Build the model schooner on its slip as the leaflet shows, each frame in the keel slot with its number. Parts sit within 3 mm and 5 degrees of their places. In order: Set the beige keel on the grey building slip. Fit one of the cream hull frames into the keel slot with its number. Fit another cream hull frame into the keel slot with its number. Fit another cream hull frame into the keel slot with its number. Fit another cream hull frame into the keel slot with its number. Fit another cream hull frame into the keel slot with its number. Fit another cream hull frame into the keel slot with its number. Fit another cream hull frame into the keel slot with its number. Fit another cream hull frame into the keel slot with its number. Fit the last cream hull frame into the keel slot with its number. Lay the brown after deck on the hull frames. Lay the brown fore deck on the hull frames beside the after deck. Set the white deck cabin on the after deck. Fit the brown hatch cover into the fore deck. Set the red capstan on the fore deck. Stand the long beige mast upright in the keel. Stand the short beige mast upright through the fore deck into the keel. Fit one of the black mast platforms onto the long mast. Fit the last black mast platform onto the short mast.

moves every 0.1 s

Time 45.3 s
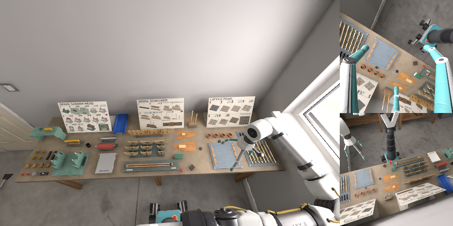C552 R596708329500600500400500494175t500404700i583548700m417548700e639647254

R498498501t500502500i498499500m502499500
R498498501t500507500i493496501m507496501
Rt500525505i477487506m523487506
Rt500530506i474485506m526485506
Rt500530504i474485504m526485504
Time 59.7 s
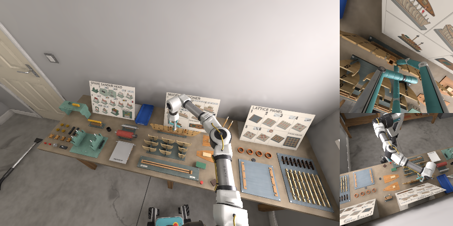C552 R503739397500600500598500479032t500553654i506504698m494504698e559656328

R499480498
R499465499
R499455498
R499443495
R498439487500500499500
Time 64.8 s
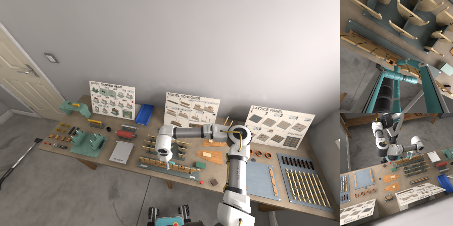C552 R491736326503600501598497478032t500553654i506504698m494504698e575644323

hold
hold
hold
Ri504503500m496503500
Ri504502499m496502499
Ri504502499m496502499
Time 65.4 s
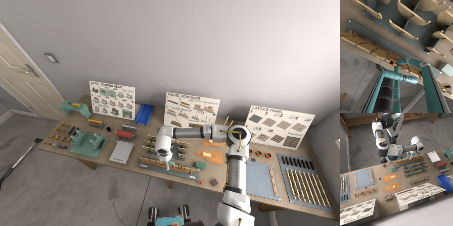C552 R490737326503600501598497478037t500553654i509506697m491506697e574644324

Ri503502500m497502500
Ri502501501m499501501
Ri500500502m500500502
hold
Ri500499501
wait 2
R499477499e505486496
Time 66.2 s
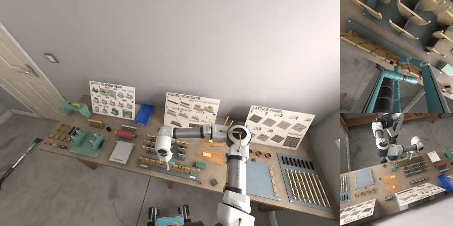C552 R491737325503600500598497478040t500553654i512506699m489507699e574644324

R502457501
R513449510500500500500
R526459519
R540477531
R547491537500500501500
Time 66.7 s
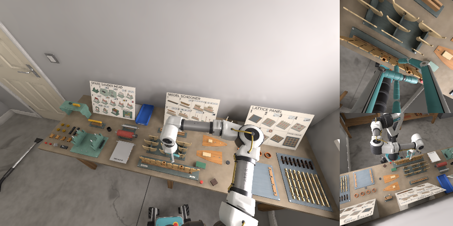C552 R500722334503600500598498478040t500553654i512506699m489507699e583638320

R552500539
R552503540500500501500
R552506540
R549510538500499500500e529511484
R538521529e521514489
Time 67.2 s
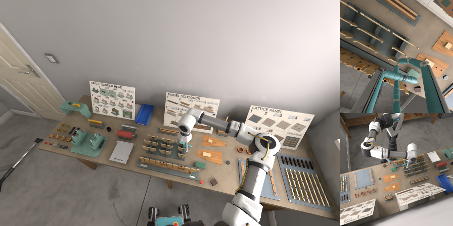C552 R521725350501600500598499479040t500553654i512506699m489507699e598642312

R525529519e513515494
R512525510501500500500e508514497
R504513504e503507499
Re502502499
hold
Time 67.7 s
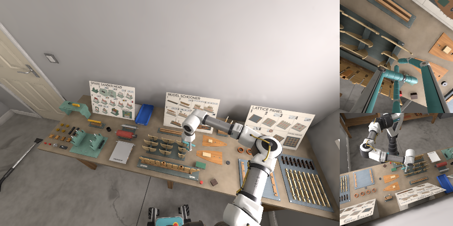C552 R526732354501600500598499479040t500553654i512506699m489507699e601646310

R499499499500500500500
hold
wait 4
R499508498
R499518498
R499525498
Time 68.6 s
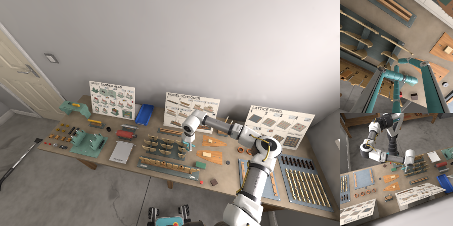C552 R526735354501600500598499479040t500553654i512506699m489507699e601647311

R499524499
R499517499
hold
hold
hold
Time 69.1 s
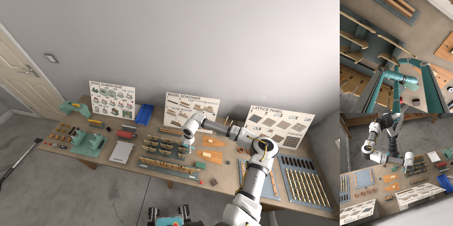C552 R526742354501600500598499479040t500553654i512506699m489507699e601650311

hold
Ri492496498m507495498
hold
Ri493496498m507496498
Ri492496497m508496497
Rm508497497
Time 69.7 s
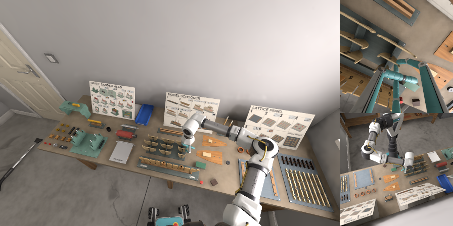C552 R526742354501600500598499479032t500553654i507502698m494502698e601650311

Ri491498497m509498497
Ri490499497
Ri490500497m510500497
Ri489500497
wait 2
R499487499
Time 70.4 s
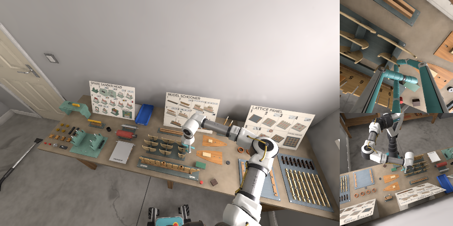C552 R526741354501600500598500479032t500553654i506504699m494503698e601650311

R499473499
R498458499
R498449498500501500500
R497445498500507500500e502476495
R495446497500513500500e500476495
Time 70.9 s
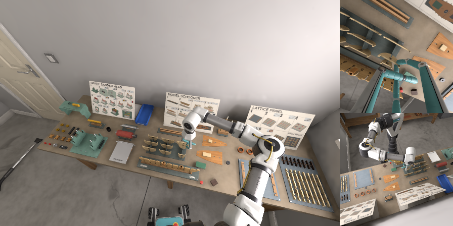C552 R525723354500600500597500475032t500553654i506504699m494503698e602643309

R487456495500519500500e495479499
R478467492500522500500e488483504
R466481488500524500500e480487510
R458490485501525500500e475489513
R453496483501525500500
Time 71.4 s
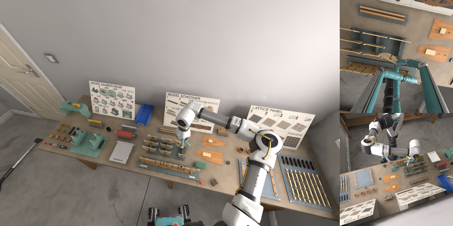C552 R514713350500600501583500445032t500553654i506504699m494503698e595635312

R451498482501525501500
R450499482501525501500
R450499483501525501500
R450499483501525501500
R450499482501525501500e461491512
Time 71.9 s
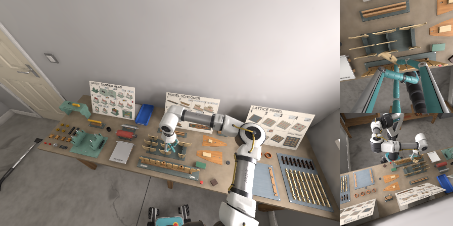C552 R493713343500600502558502419032t500553654i506504699m494503698e580632319

R450499482501525501500e460489510
R451499482501524501500
R451499482500524501500
R451499482500525501500
R450499483501525501500
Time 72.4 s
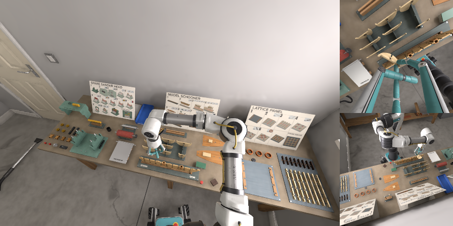C552 R473713336500600503525503403032t500553654i506504699m494503698e562628322

R450499483501525501500
R450499482501525501500
R452501483501525501500
R461509486501524501500
R471517489501522501500
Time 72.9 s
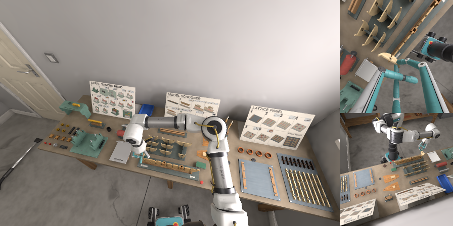C552 R455714330501600504489504401032t500553654i506504699m494503698e543625323

R484515493500516501500
R492509496
R497502498500503500500
hold
hold
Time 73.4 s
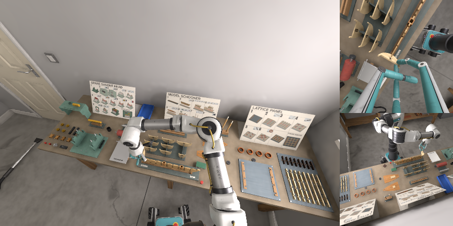C552 R452718329501600504479504402032t500553654i506504699m494503698e538627323

hold
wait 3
R499501499500499499500
R499503498500499498500
R499507498
R499511498
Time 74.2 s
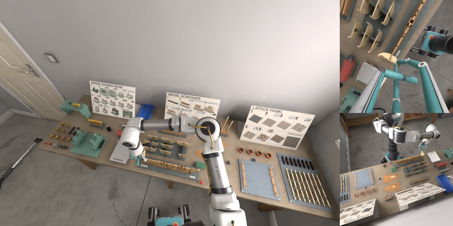C552 R452719328502600504480504402032t500553654i506504699m494503698e537627323

R499517498
R499521499
R499520499e497507502
R499515499e496505501
R499510498e498504501
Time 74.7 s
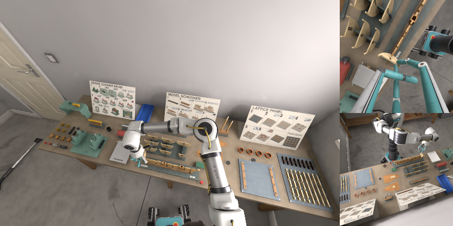C552 R452727328503600504480504402032t500553654i506504699m494503698e536630324

R499508498
hold
hold
hold
hold
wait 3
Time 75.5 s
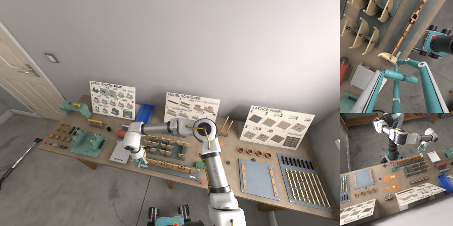C552 R452729328502600504480504402032t500553654i506504699m494503698e535631324

R499507499
R499515499500500499500
R499519499
R499516499
R499509499
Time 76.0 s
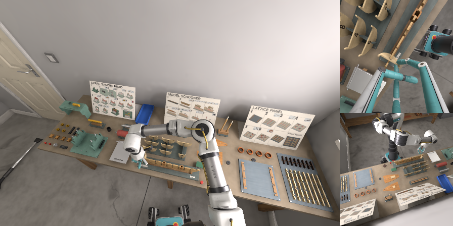C552 R452735328503600504480504402032t500553654i506504699m494503698e534634325

R499504499
hold
hold
hold
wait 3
Ri504502500m496502500
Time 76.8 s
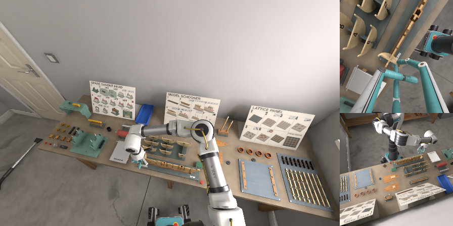C552 R452735329503600504480504402032t500553654i506504699m494503698e534635325

Ri503502499m497502499
Ri503502499m497502499
Ri503502500m497502500
Ri502501501m498501501
Rm499501502
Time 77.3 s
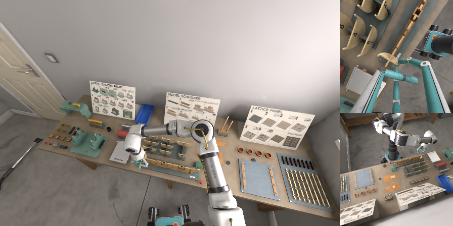C552 R452736329503600504480504402039t500553654i511507698m489506698e534635325

Ri501500501
hold
hold
hold
hold
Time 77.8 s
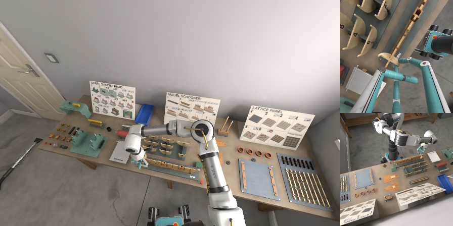C552 R452736329503600504480504402040t500553654i512507699m489507699e534635325

hold
R500477499500499500500
R502457500500497500500
R510452503500491500500
R519465507499484500500
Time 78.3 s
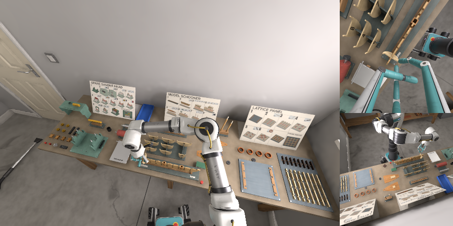C552 R454724329503600504486504401040t500553654i512507699m489507699e537630324

R525482510499479500500
R527493512499477500500
R528498511499476499500
R528500511499476499500
R528501511499476499500
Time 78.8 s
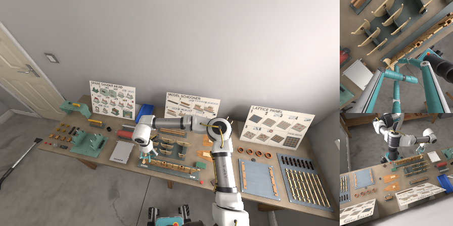C552 R465721334502600503520503402040t500553654i512507699m489507699e550630325

R527502511499476500500
R527502511500476500500
R527502511500476499500
R528501511500476499500
R528501511499476499500
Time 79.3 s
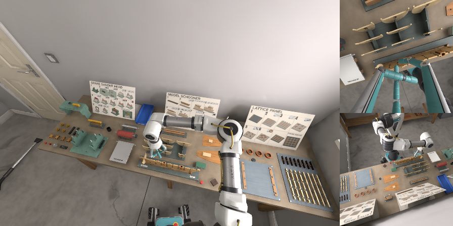C552 R477722339501600503552502415040t500553654i512507699m489507699e562633324

R528501511499476500500
R527501512499477500500
R527501511499477500500e527506495
R527501511499476499500
R526503510500476499500
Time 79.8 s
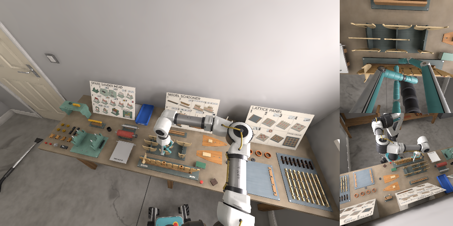C552 R489724345500600501578501438040t500553654i512507699m489507699e573637323

R523506509500476499500
R519510508500476500500
R515514506499476500500
R510518504499476500500
R506521502499478499500
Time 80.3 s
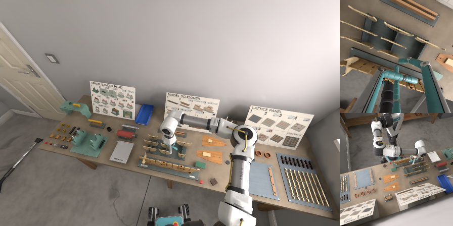C552 R495729348500600501594500466040t500553654i512507699m489507699e579642322

R502516501500484499500
R500508500
R499502499
hold
hold
hold
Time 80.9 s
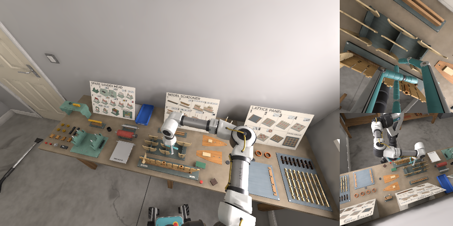C552 R496733349500600500598500479040t500553654i512507699m489507699e579644323

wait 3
R499509499
R499518499
R499525499
R499524500
R499517499
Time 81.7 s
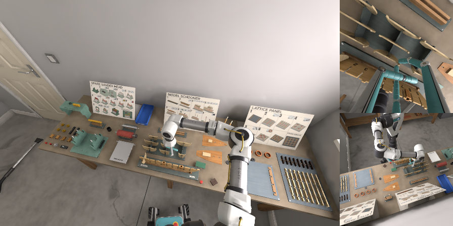C552 R496740349501600500598500479040t500553654i512507699m489507699e579648323

hold
hold
hold
hold
Ri493496498m507496498
hold
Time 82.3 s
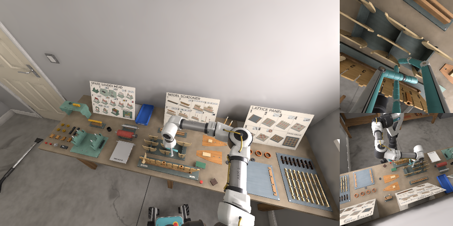C552 R496743349501600500598500479037t500553654i510506699m490506699e579649323

Ri493496498m507496498
Ri493497498m507496497
Ri492497498m508496497
Ri491498497
Ri491498497m509498497
Ri490499497
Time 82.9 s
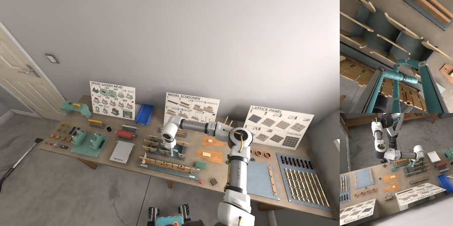C552 R496743349501600500598500479032t500553654i506503698m493503698e579649324

Ri490500497m510500497
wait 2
R499487499
R499474499
R499458499
R499451499500501500500
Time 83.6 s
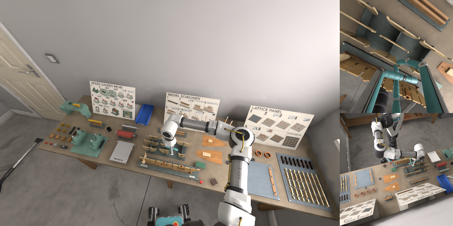C552 R496736349500600501598500479032t500553654i506503698m494503698e579646323

R499449498500507500500
R498453498500514500500e503475494
R496461496500520501500
R493470494501523500500
R488479492501524500500
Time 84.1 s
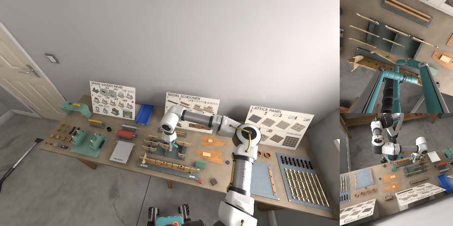C552 R495718348500600501592501460032t500553654i506503698m494503698e580637321

R484484489501524500500
R480490486500524501500
R477494484500524501500
R474497482501525501500
R473499481501525500500
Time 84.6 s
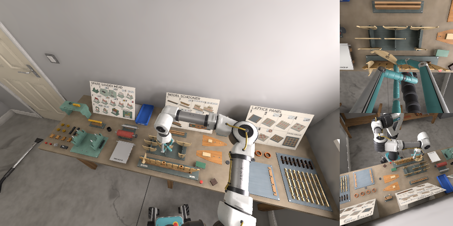C552 R487714343499600502572502430032t500553654i506503698m494503698e574633322

R472499481501525500500
R473499481500524500500
R473499482501524501500e476490502
R473499481501524501500
R472499481501525501500
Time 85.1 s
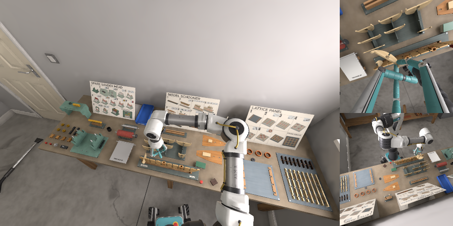C552 R476714336500600503543503410032t500553654i506503698m494503698e563628323

R473499481500525501500
R473499482500525501500
R473499482501524501500
R474501482501524501500
R476503483501525500500
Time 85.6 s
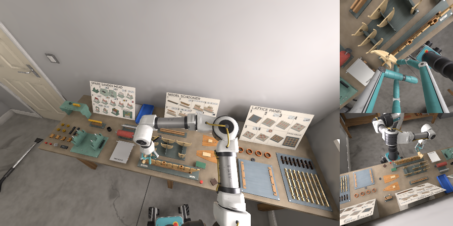C552 R467714329500600504512504401032t500553654i506503698m494503698e552625323

R482510487500525500500
R488515491501523501500
R493513495501516501500
R497507497
R499502498500503500500
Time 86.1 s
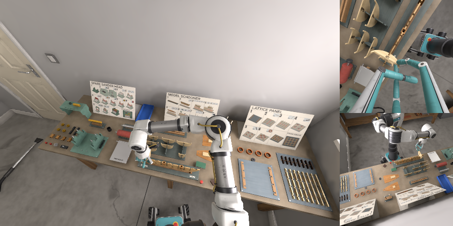C552 R461719325501600505480505402032t500553654i506503698m494503698e547625323

hold
hold
R499499499
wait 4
R499501498501501500500
R499503497
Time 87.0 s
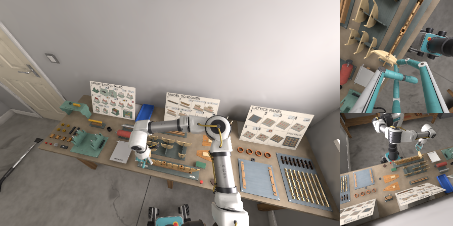C552 R461719325501600505479505402032t500553654i506503698m494503698e546625323

R499507497501501499500
R498511498
R498517499
R499521499
R499520499
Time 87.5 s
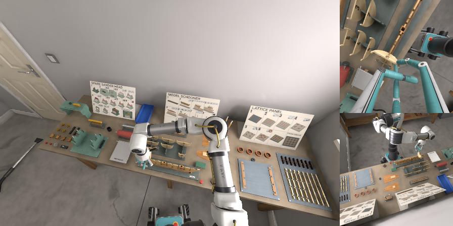C552 R461725325502600506478506403032t500553654i506503698m494503698e545627324

R500515499
R499511499
R499508499
R499505499
hold
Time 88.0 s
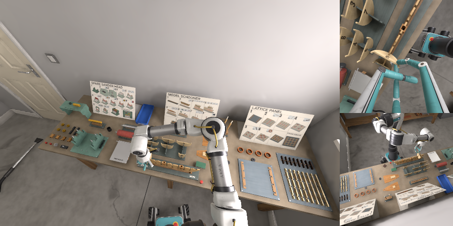C552 R461730325502600506478506403032t500553654i506503698m494503698e544630325

hold
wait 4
R499507499
R499514499
R499518499
R499516499
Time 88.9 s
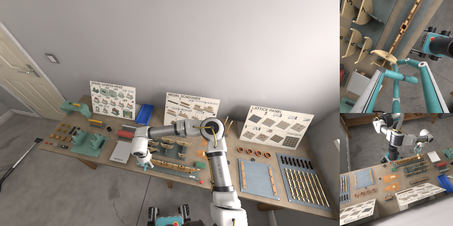C552 R461734325502600506478506403032t500553654i506503698m494503698e543632326

R499510498
hold
hold
hold
hold
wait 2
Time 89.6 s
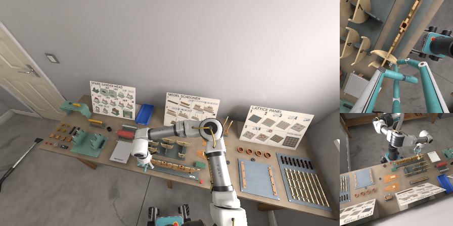C552 R461737324502600506478506403032t500553654i506503698m494503698e543633326

Ri503502499m496502499
Rm497502499
Ri503502499m497502499
Ri505503501m497502501
Ri503502502m498501502
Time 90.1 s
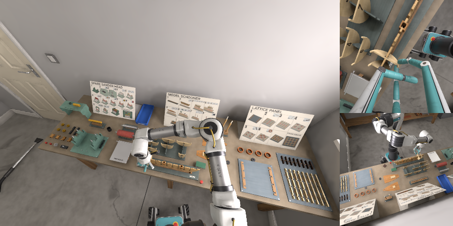C552 R461737324502600506478506403038t500553654i510506697m490506697e543633326

Ri501501502m500500502
Ri500500501m500500501
hold
hold
hold
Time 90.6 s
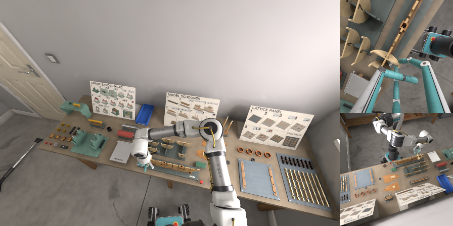C552 R461737324502600506478506403040t500553654i512507699m489506699e543633326

hold
hold
R500477500500499500500e505486496
R502457502500497500500
R508452510500491500500
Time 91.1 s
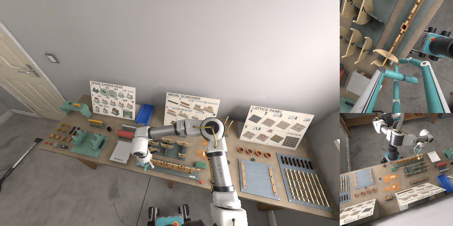C552 R461731325501600506479506402040t500553654i512507699m489506699e544630325

R515465518500484500500
R519482526499479499500
R521493529499477499500
R521499529499476499500
R522501528500476499500
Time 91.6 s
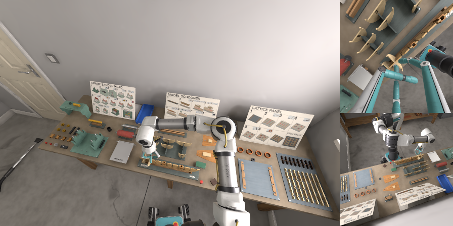C552 R469722335500600505507505400040t500553654i512507699m489506699e555629325

R522501529500476499500
R522501529500476499500
R521501528499476499500
R521501528499476499500
R521501528499475499500
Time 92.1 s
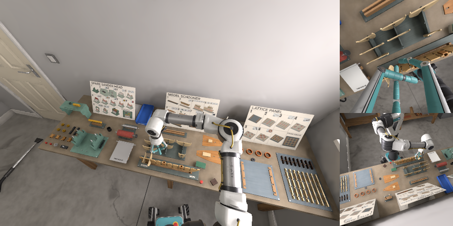C552 R478723347500600504541503409040t500553654i512507699m489506699e563634325

R521501529500475499500
R522501529500476499500
R522501529500476499500
R522501528500476499500
R521501528499476500500
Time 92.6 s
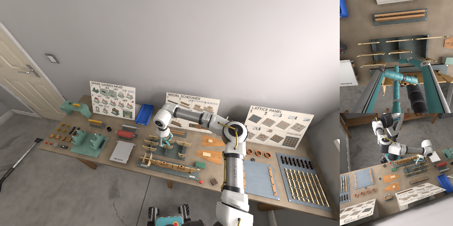C552 R487724360500600503571502429040t500553654i512507699m489506699e569638325

R520502528499476500500
R520503527499476499500
R518507523500475499500
R514513519500475499500
R509519513500476499500e500512502
